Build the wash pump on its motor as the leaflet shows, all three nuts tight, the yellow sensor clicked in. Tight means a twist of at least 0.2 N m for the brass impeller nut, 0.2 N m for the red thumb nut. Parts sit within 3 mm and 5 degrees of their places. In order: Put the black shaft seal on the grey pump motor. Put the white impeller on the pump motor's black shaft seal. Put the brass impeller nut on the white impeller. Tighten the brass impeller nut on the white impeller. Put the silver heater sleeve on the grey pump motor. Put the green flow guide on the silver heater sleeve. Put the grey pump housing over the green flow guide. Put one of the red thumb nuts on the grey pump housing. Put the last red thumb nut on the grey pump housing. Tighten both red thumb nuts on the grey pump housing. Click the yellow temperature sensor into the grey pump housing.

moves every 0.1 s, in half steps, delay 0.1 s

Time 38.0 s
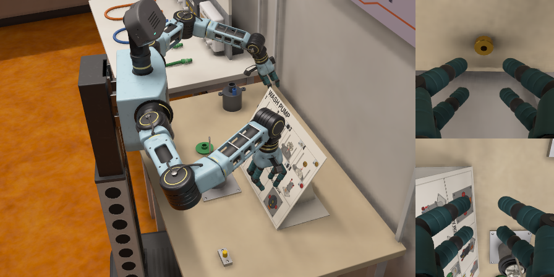C539 R534770534500600500405500470027t519478631i519521631m481521631r481479631e473732490 L557804723533594510469500595035t519526631i519475631m481474631r481525631e466737734

L498498501
hold
hold
L503516501
L509532501
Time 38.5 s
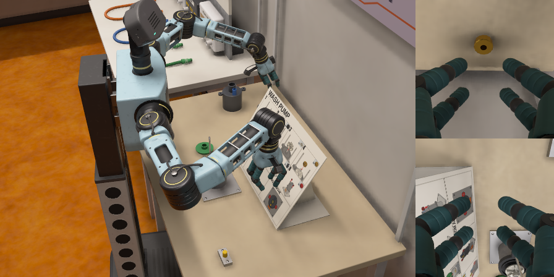C539 R534770534500600500405500470027t519478631i519521631m481521631r481479631e473732490 L557804723533594510469500595035t519526631i519475631m481474631r481525631e466737734

L511546501
L511550501
L506546500
L502538499
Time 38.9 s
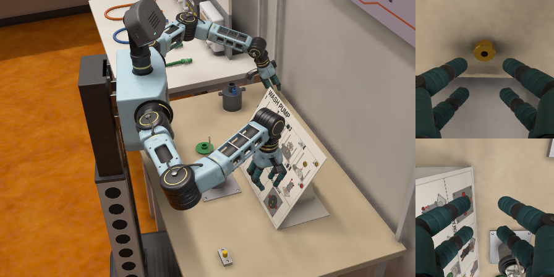C539 R534770534500600500405500470027t519478631i519521631m481521631r481479631e473732490 L559810723533594510469500595035t519526631i519475631m481474631r481525631e469739733

L498524501
hold
hold
hold
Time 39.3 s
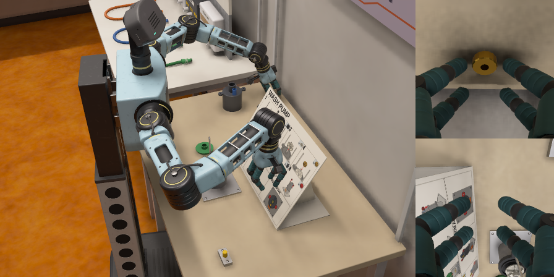C539 R534770534500600500405500470027t519478631i519521631m481521631r481479631e473732490 L560815724533594510469500595035t519526631i519475631m481474631r481525631e470741732

L499500498500502500500t500494500i500506500m500506500r500495500
Lt500489500i500510500r500490500
Lt500495500i500505500m500506500r500494500
Lt500495500i500505500m500506500r500496500
Lt500498500i500502500m500502500r500499500
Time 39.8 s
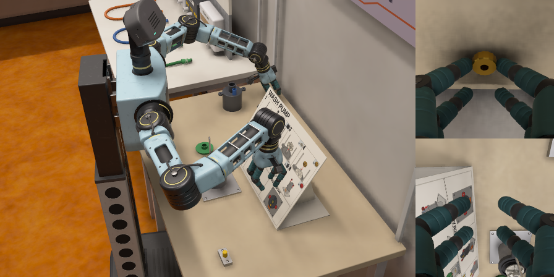C539 R534770534500600500405500470027t519478631i519521631m481521631r481479631e473732490 L560815723533594510470500595022t519519631i519480631m481480631r481518631e470741732

L498502501t500495498i500507498m500505498r500495498
Lt500492497i500511496m500509496r500491497
Lt500493497m500508497
Lt500493498i500512496m500506498r500494498
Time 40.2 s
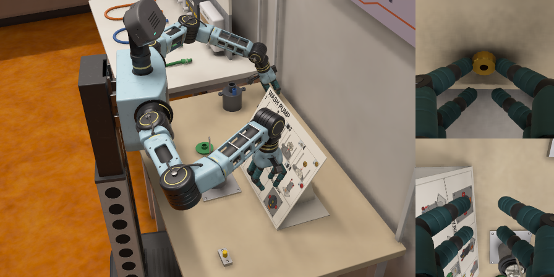C539 R534770534500600500405500470027t519478631i519521631m481521631r481479631e473732490 L560815723533594510470500595020t519517631i519481631m481486630r481514629e470741732

L498498501i500511496
L498484501m500501500
L497464499
L493434498
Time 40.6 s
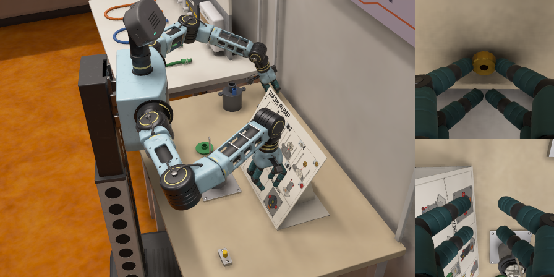C539 R534770534500600500405500470027t519478631i519521631m481521631r481479631e473732490 L560815723533594510470500595019t519517631i519481631m481491628r481508628e470741732

L485410499
Re500500500 L470394498e464460519
L454388495
L447392493
